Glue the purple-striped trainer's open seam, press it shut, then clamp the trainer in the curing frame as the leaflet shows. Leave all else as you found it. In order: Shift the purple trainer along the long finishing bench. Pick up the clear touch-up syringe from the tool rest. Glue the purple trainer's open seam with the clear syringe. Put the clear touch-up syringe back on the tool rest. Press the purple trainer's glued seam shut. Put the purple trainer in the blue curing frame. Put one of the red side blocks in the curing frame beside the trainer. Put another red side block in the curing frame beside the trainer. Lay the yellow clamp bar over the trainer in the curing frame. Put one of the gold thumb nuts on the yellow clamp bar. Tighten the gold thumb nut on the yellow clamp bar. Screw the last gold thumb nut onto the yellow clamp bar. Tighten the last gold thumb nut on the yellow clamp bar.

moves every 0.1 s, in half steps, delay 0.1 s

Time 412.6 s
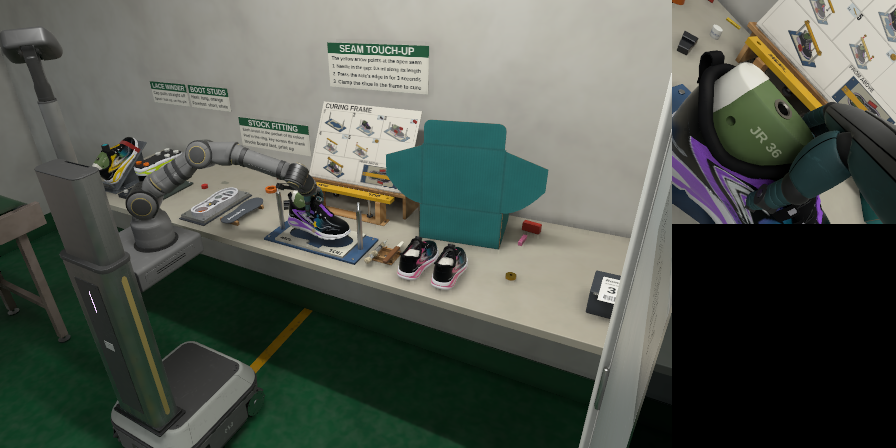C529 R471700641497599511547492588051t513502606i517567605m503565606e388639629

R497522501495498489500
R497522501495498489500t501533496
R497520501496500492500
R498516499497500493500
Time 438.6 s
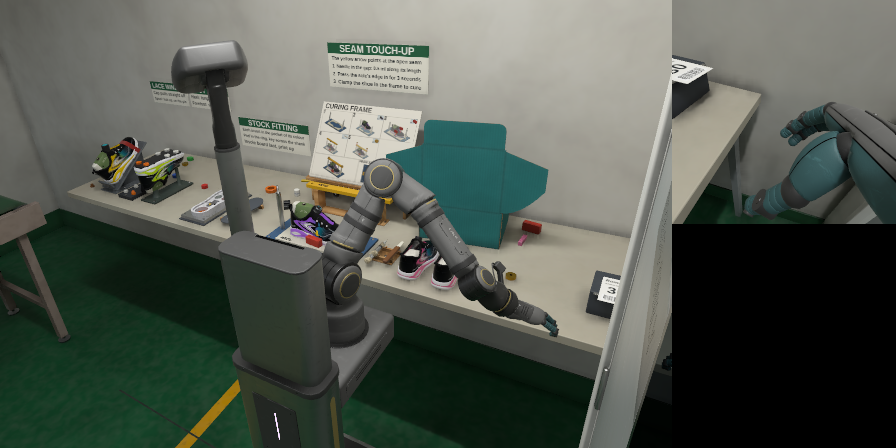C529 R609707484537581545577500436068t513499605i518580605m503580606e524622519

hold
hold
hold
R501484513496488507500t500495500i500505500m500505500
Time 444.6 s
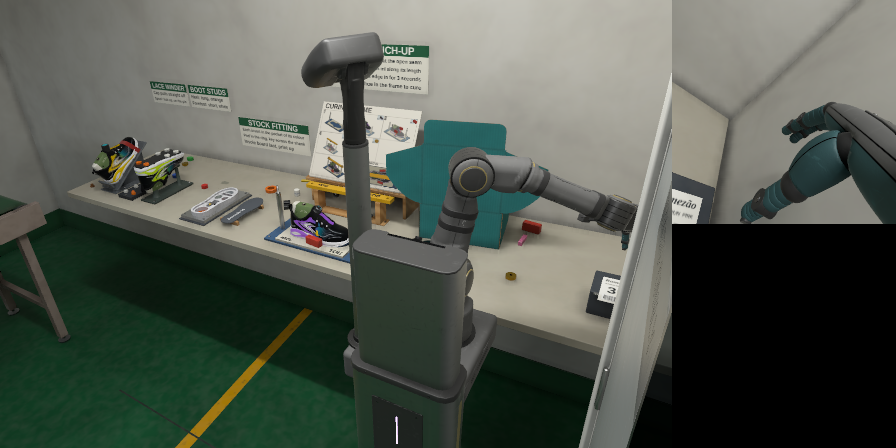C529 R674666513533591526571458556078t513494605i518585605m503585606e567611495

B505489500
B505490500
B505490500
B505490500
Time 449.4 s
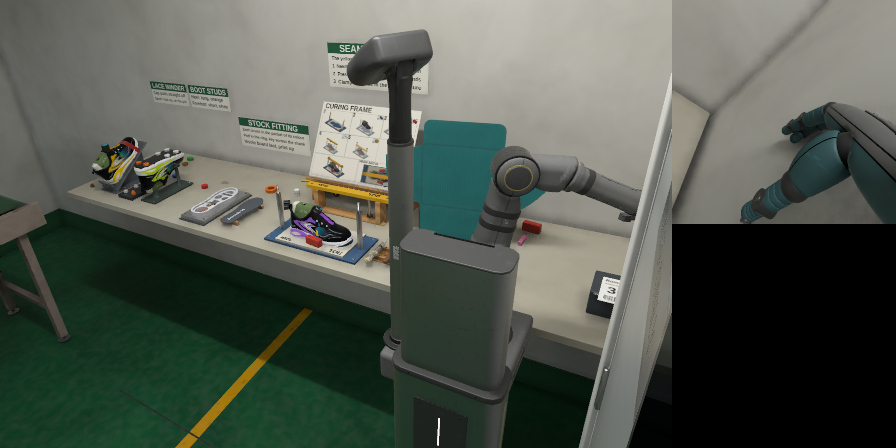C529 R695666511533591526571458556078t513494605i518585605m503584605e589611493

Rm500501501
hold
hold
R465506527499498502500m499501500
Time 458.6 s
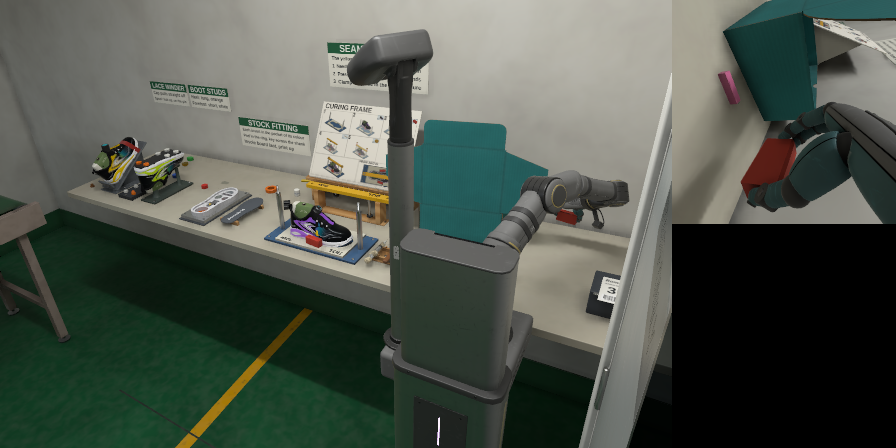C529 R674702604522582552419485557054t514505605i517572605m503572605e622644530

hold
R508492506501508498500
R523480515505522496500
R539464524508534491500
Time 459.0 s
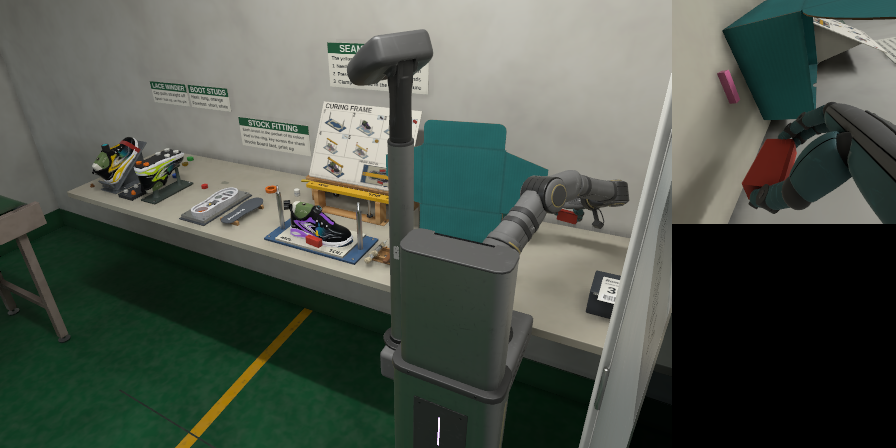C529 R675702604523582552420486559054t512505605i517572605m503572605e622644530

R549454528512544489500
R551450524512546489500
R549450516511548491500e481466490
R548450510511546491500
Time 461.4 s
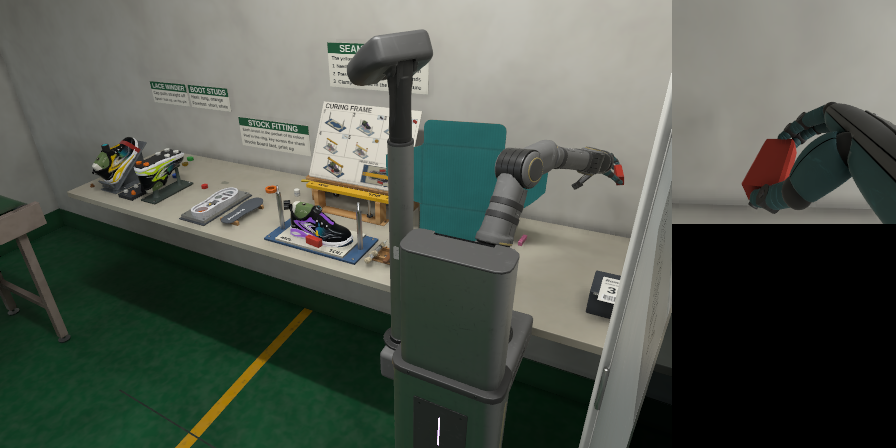C529 R701664594575566509518468593054t512505605i517571605m503572605e601621520

R466456417507548504500
R457464412504548508500
R451472408502546508500t504538492m501486498
R444480403501546510500
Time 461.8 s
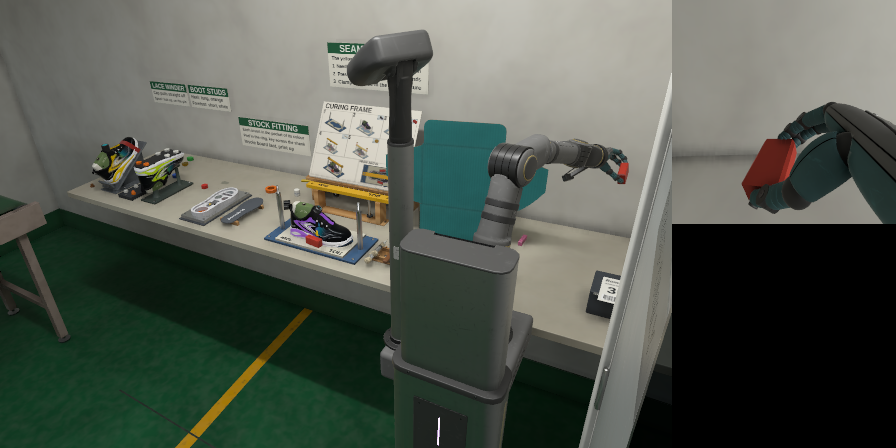C529 R695655579573568490545464582054t512505605i517571605m503572605e594615511

R439486397499546512500
R432492395497546515500
R428498395496544517500
R424504397493542517500
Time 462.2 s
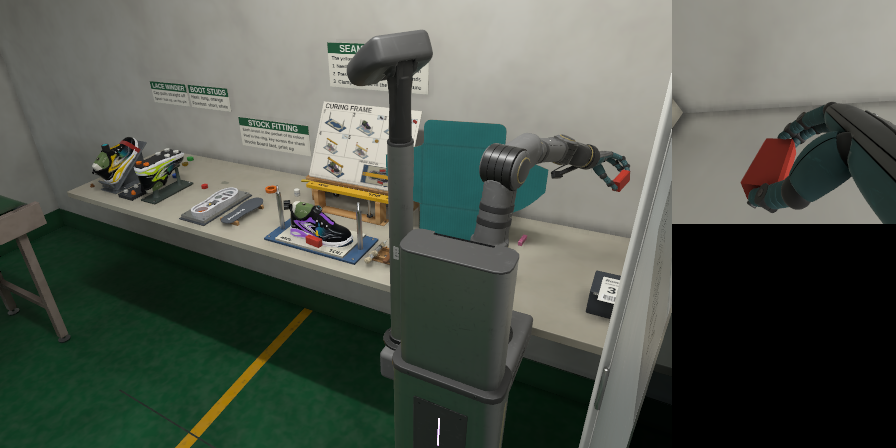C529 R684653561563572472567468567054t514505605i518571605m504572605e586611500

R421508398493540517500
R419512398492538516500
R421514405492536516500
R443512434494526513500
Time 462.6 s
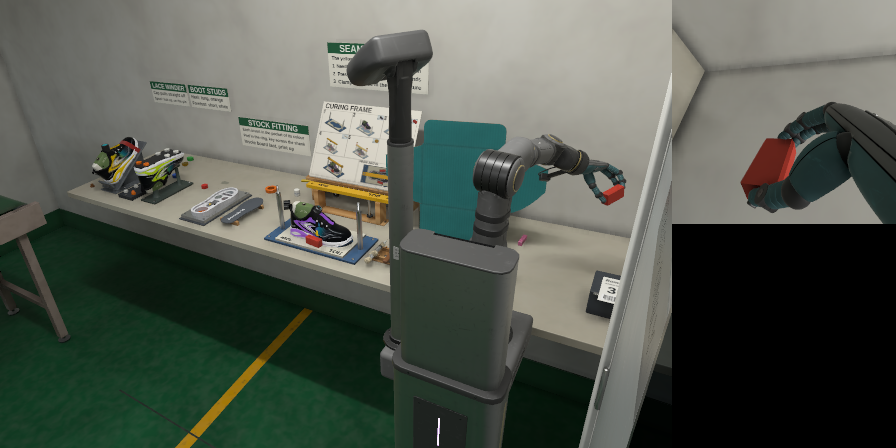C529 R671654544549576457582476552054t514505605i518571605m504572605e580610489

R468506465
hold
hold
R502500501499500502500
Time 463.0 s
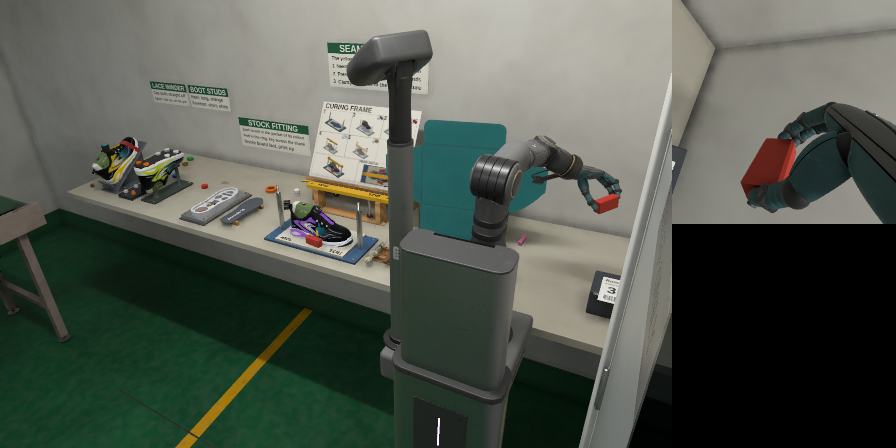C529 R664655537541577452587481545054t514505605i518571605m504572605e577610484

hold
hold
hold
hold
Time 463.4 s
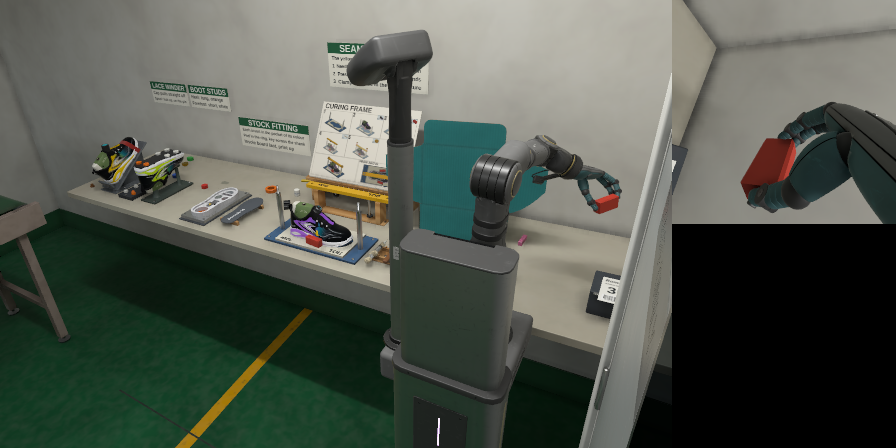C529 R664656537541578452588482545054t514505605i518571605m504572605e577610484

hold
R503500502
hold
hold
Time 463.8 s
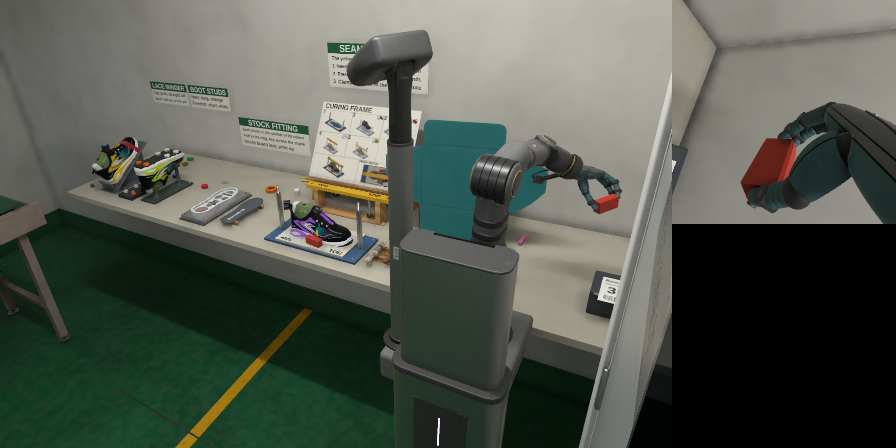C529 R665656537541578452588482545054t514505605i518571605m504572605e577610484

hold
R502500501
hold
hold
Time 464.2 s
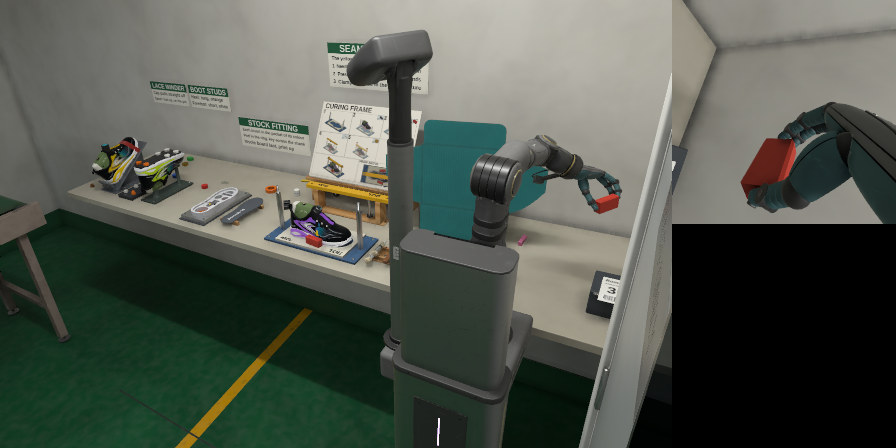C529 R665656538541578452588482545054t514505605i518571605m504572605e577610484

B500501500
B500505500
B499510500
B499516500
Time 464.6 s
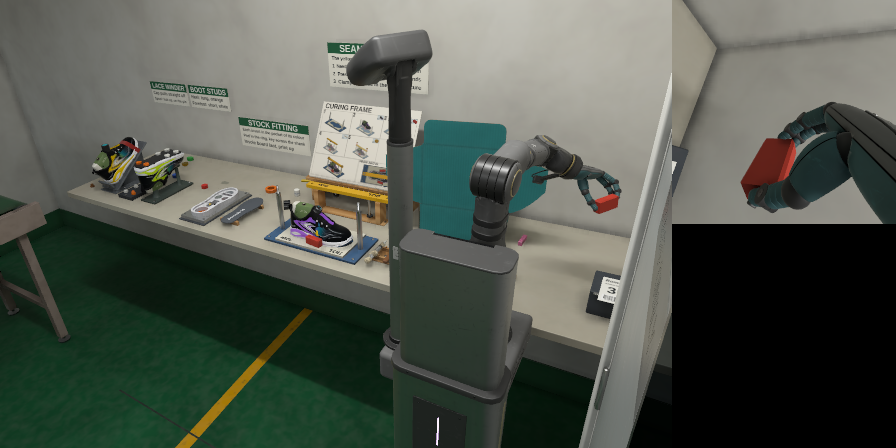C529 R665656538541578452588482545054t514505605i518571605m504572605e577610485

B499521500
B499527500
B498532500
B497538500
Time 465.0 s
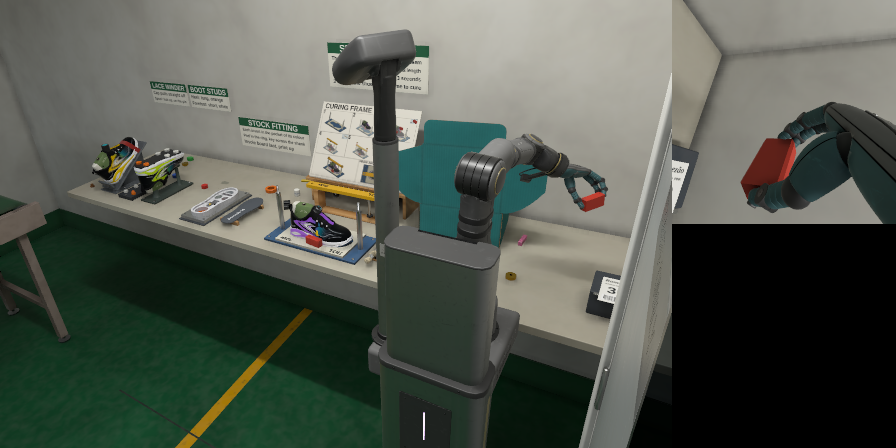C529 R658656542541578452588482545054t514505605i518571605m504572605e570610488

B497542500
Rt501538491 B497547500
B497552499
B497556499
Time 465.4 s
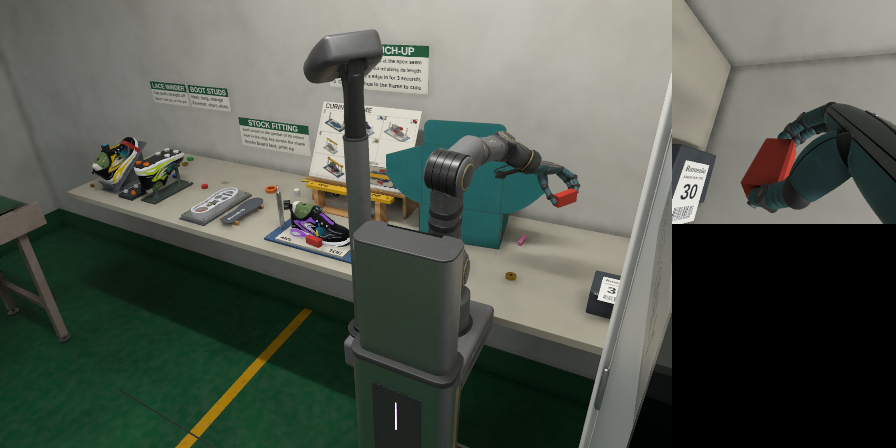C529 R641656550541578452588482545054t513505605i518571605m504572605e556610496

B497560500
B496564500
B496568500
B496570499
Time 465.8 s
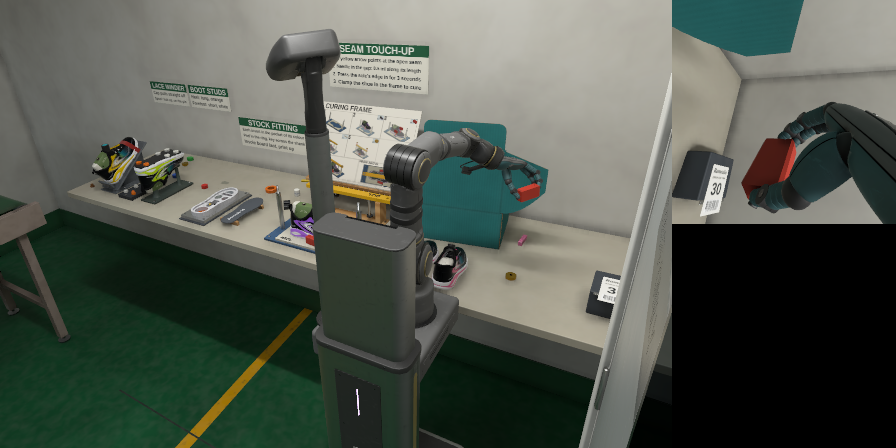C529 R623656560541578452588482545054t513505605i518572605m504572605e535610507

B496573500
B495575500
B495578500
B495579499
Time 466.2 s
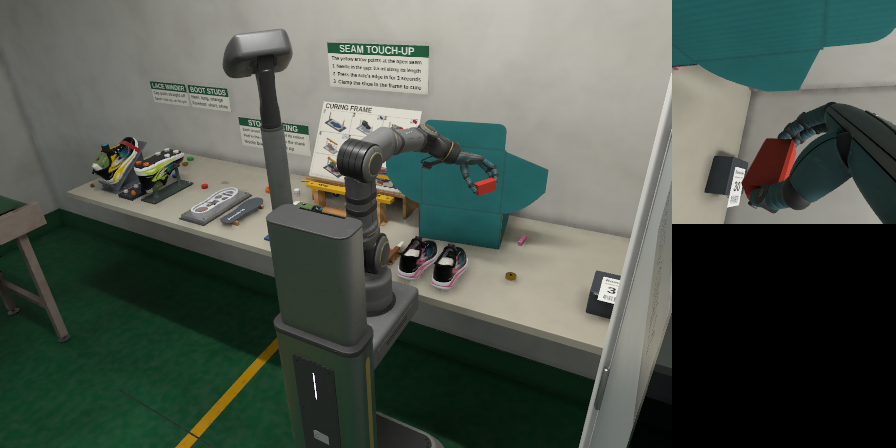C529 R594656576541578452588482545054t513505605i518572605m504572605e510610521

B495581499
R502500501 B495581500
B495582500
B496582500
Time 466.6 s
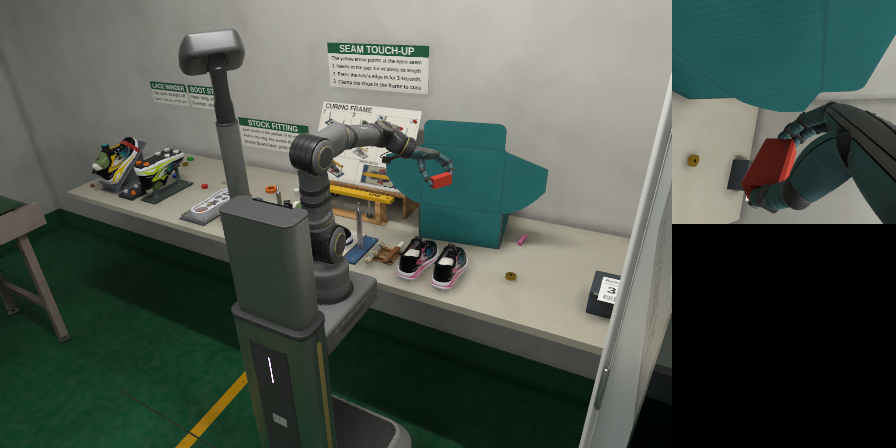C529 R566656591541578452588482544054t513505605i518572605m504572605e482610536

B496582499
B495581500
Rt503538491m500486497 B495580500
B495579500
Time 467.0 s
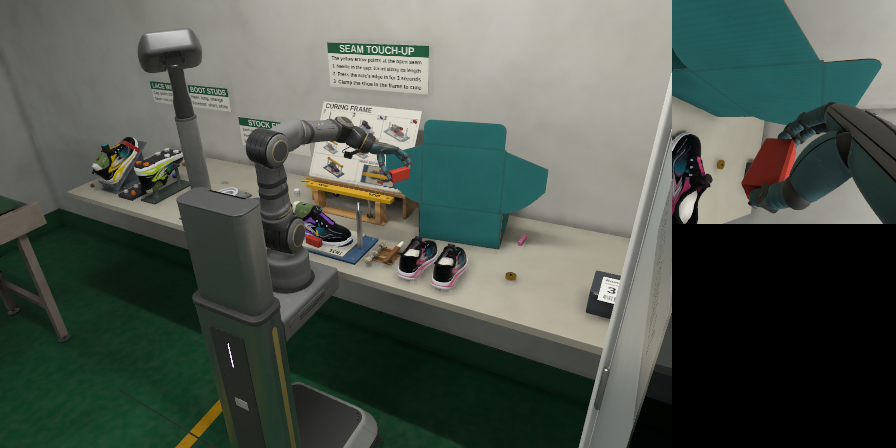C529 R537656606541577452588482544054t513505605i518572605m504572605e453610552

B496577499
B495574499
B496571500
B496569500
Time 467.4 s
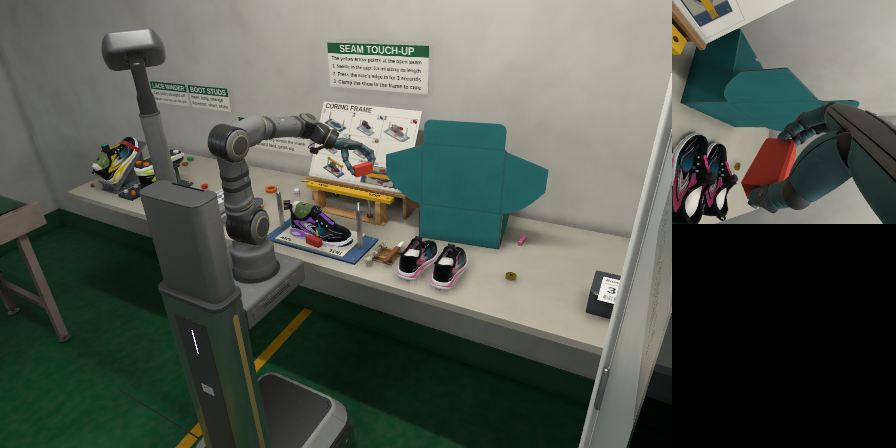C529 R514656619541577451588482544054t513505605i518572605m503572605e426610566

B496566500
B496562500
B496558500
B497554500
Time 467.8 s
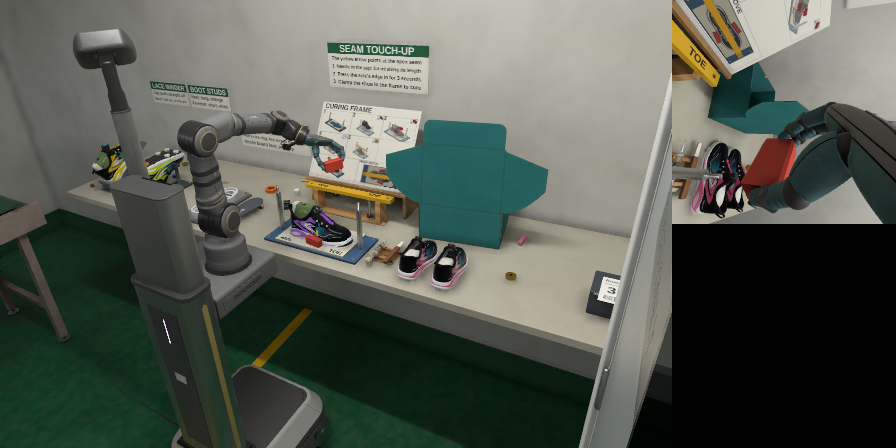C529 R488656633541577452588482544054t513505605i518572605m503572605e403610579

B497550499
B498545500
B498540500
B498535500
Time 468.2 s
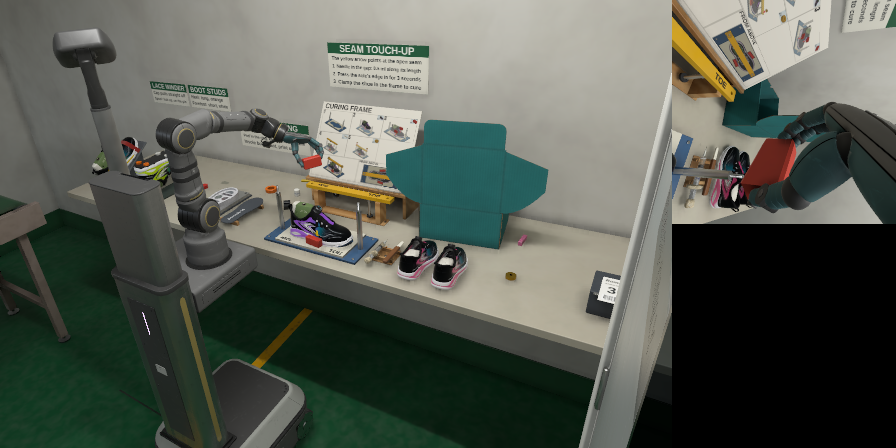C529 R471656642541577451588482544054t513505605i518572605m503572605e385610589

B498530499
B498524500
B499518500
B499513500
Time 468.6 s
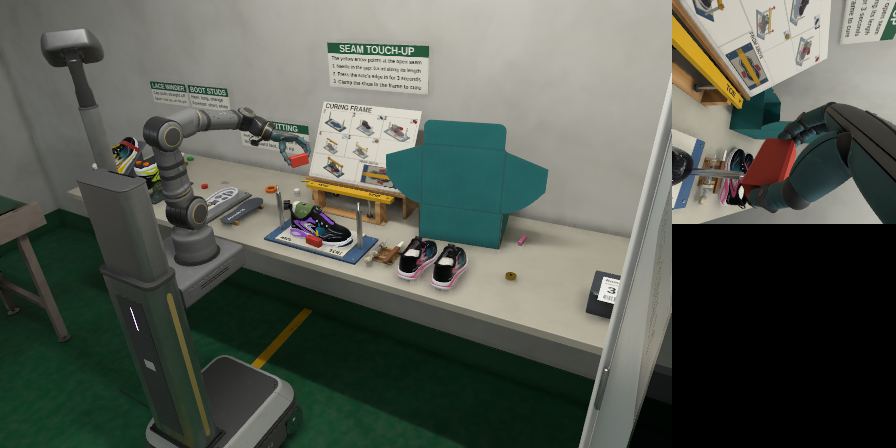C529 R461656648541577451588482544054t513505605i518572605m503572605e374610595

B500508500
hold
hold
hold
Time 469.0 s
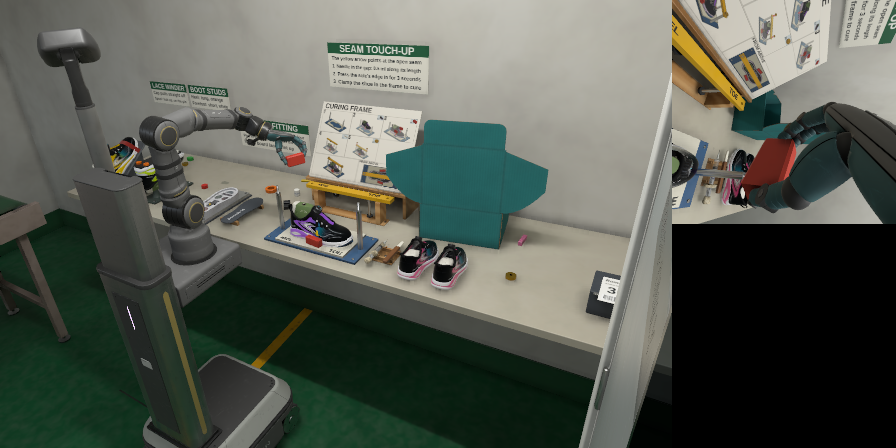C529 R459656649541577451588482544054t513505605i518572605m503572605e371610596

hold
hold
R526536500502514501500
R552570501502530504500
